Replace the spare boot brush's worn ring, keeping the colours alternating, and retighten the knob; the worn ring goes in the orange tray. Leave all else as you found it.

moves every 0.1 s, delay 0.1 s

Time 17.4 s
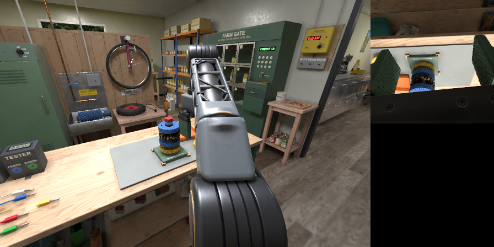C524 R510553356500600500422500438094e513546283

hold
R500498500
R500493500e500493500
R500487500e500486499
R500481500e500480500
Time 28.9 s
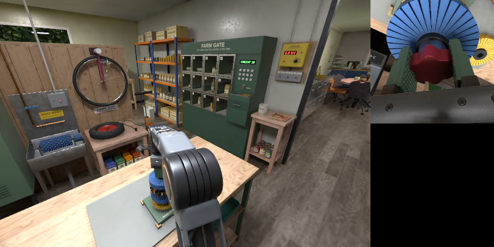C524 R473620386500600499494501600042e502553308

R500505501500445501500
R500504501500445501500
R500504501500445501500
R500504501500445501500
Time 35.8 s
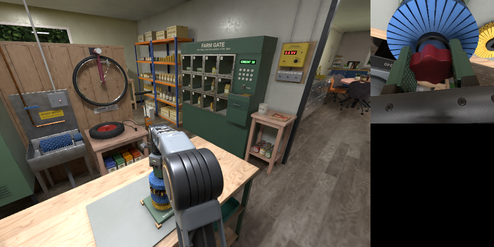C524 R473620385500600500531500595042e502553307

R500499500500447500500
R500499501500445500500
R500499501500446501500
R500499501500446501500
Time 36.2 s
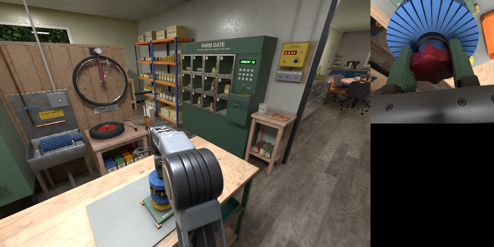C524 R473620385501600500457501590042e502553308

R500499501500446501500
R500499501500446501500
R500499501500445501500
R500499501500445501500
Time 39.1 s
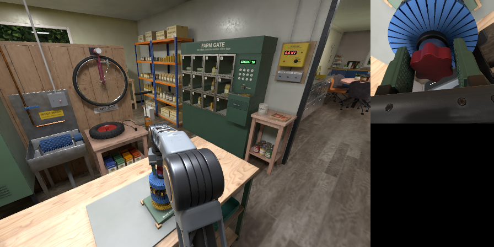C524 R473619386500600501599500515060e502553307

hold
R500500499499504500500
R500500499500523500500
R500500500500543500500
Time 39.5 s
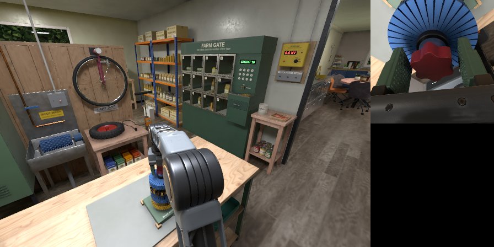C524 R473619385500600500600500501060e502553307

R500500500500552500500
R500501500500554500500
R500501500500554499500
R500500500499554500500
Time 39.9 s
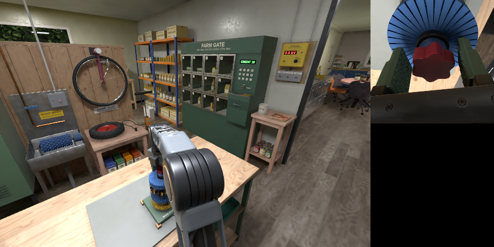C524 R473619385500600500572500430060e502553307

R500500500500555500500
R500500500500555500500
R500500500500554500500
R500500500500554500500
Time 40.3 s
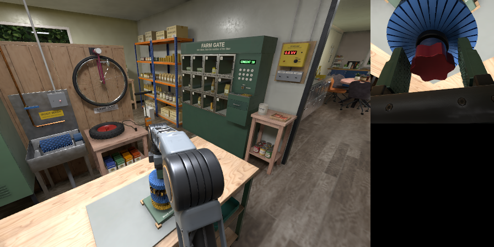C524 R473619385500600500499500400060e502553307

R500500500500555499500
R500500500499555500500
R500501500499554500500
R500500500500554500500
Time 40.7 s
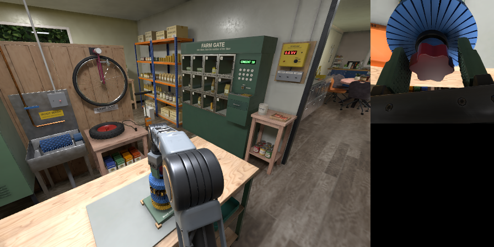C524 R473619385500600500427500431060e502553307

R500500500500554499500
R500500500500555500500
R500500500500555500500
R500500500500555500500
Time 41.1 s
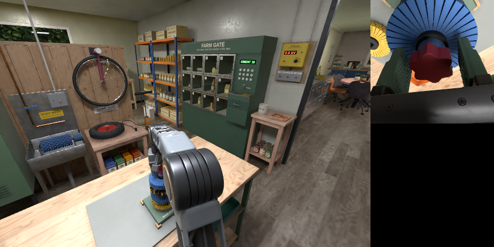C524 R473619385500600500400500505060e502553307

R500500500500554500500
R500500500500554500500
R500500500500554499500
R500501500500554499500
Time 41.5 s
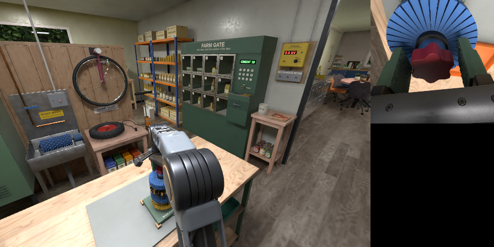C524 R473619385500600500434500575060e502553307

R500501500500555500500
R500500500500555500500
R500499500500554500500
R500500500500550500470
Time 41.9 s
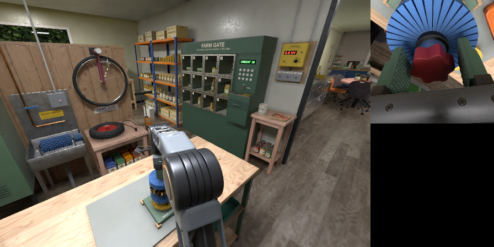C524 R473620385500600500509500600060e502553307

R500500500500532500500
R500500500500512500500
hold
hold
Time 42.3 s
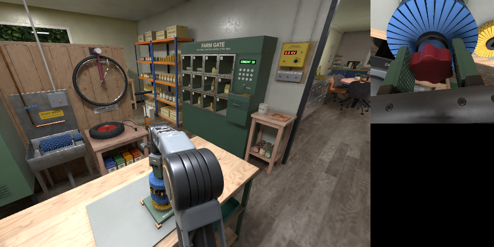C524 R473620385500600500537500593043e502553307

hold
R500500500500496500490
R500500500500478500490
R500500500500458500500
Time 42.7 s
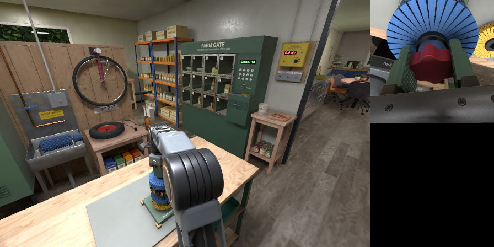C524 R473620385500600500524500597042e502553307

R500500500500447500500
R500500500500446500500
R500500501500446501500
R500500501500445501500
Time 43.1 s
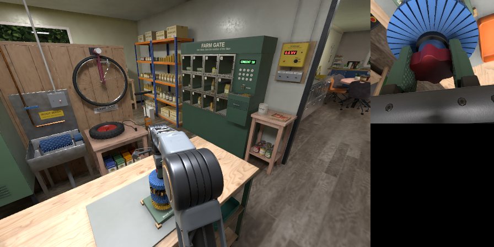C524 R473620385500600500449500586042e502553307

R500500501500445501500
R500500501500446501500
R500500501500446501500
R500500501500445501500
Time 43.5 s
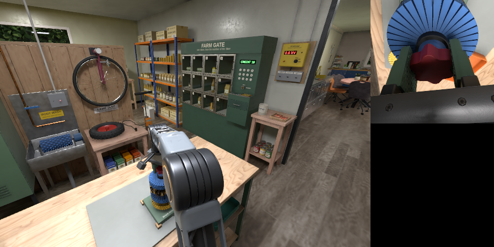C524 R473620385501600500403501522042e502553307

R500500501499445501500
R499500501499446501500
R499500501499446501500
R499500501499445501500
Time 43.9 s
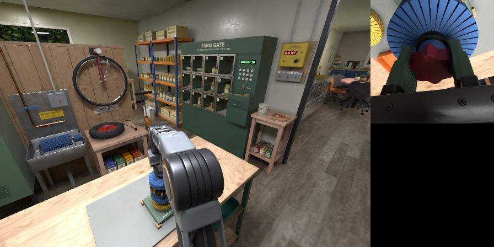C524 R473620385501600501416501445042e502553307

R499500501499445501500
R499500501499446501500
R499500501499446500500
R499500500499445500500
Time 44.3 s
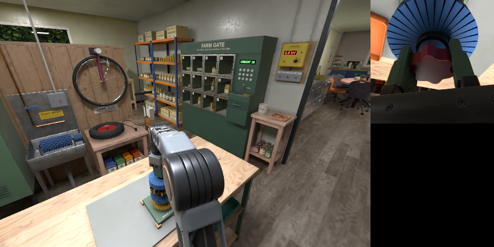C524 R473620386500600501482501402042e502552307

R499500500499445500500
R499500500499446500500
R499500500499446500500
R499500500499445500500
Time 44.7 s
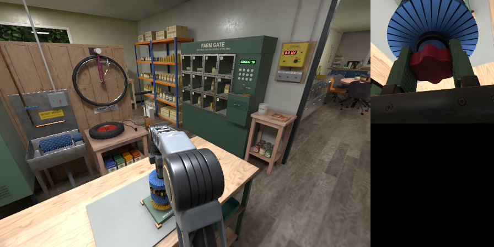C524 R473620386500600501558501419042e502552307

R499499500499445500500
R499499500499446499500
R499498500499446499500
R500497500499449500500
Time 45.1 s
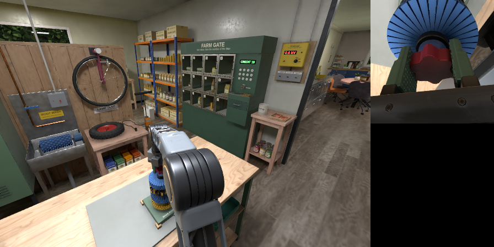C524 R473620385499600501599501485042e502553307

R500497500500467499500
hold
hold
hold
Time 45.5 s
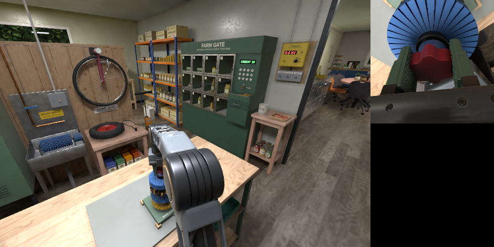C524 R473619385499600500599500515042e502553307

R500497500500500499518
hold
hold
hold
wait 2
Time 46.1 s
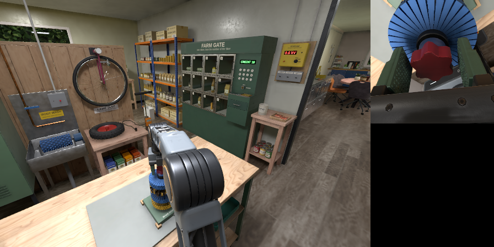C524 R473619386500600500599500515060e502553307

R500501499499512500500
R500501499500534500500
R500500500500549500500
R500500500500553500500
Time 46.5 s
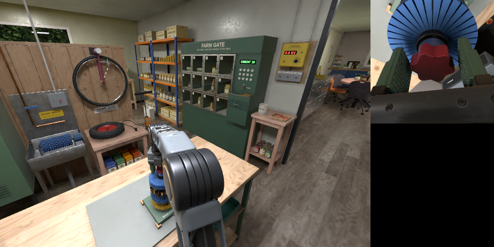C524 R473619385500600500596500473060e502553307

R500500500500554500500
R500500500500555500500
R500500500500555500500
R500501500500554500500
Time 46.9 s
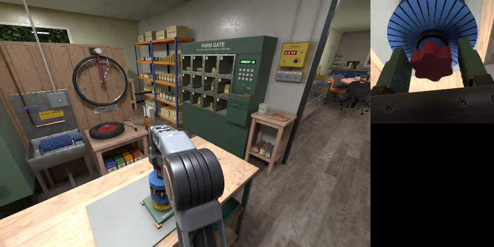C524 R473619385500600500547500412060e502552307

R500501500499554499500
R500500500499555499500
R500500501500555500500
R500500500501554500500
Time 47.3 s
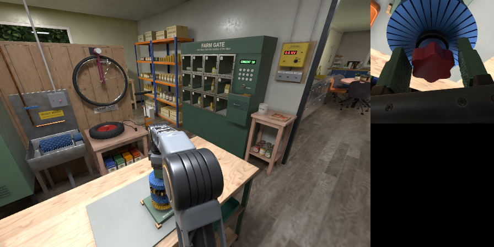C524 R473619386500600500469500405060e502553307

R500500500500554500500
R500500500500554500500
R500500500500555500500
R500500500500555500500
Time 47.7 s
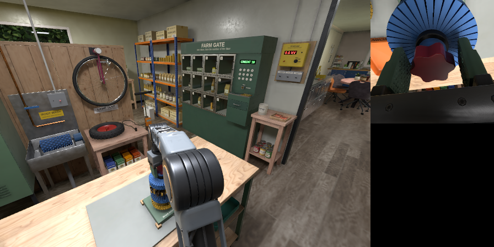C524 R473619385500600500410500456060e502553307

R500500500500554500500
R500500500500554500500
R500500500500554500500
R500500500499555500500
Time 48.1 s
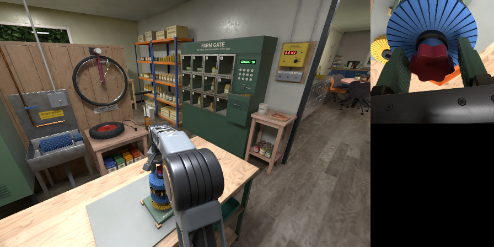C524 R473619385500600500406500534060e502553307

R500501500499555500500
R500500500500554500500
R500500500500554499500
R500500500500554499500
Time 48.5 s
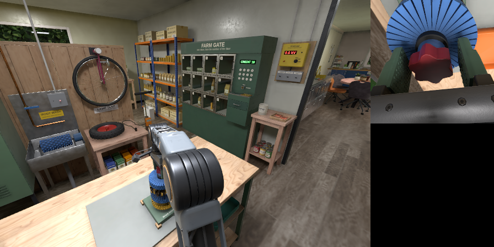C524 R473619386500600500459500591060e502553307

R500501500500554500500
R500500500500554500500
R500500500500543500470
R500500500500521500500
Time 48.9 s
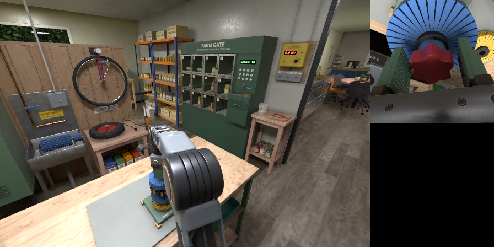C524 R473620386500600500532500595060e502553307

R500500500500506500500
hold
R500500500
hold
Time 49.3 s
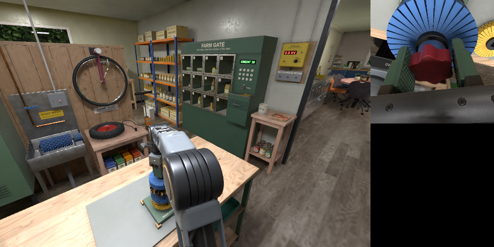C524 R473620385500600500537500593043e502553307

hold
hold
R500499500500487500490
R500499500500466500500
R500499500500451500500
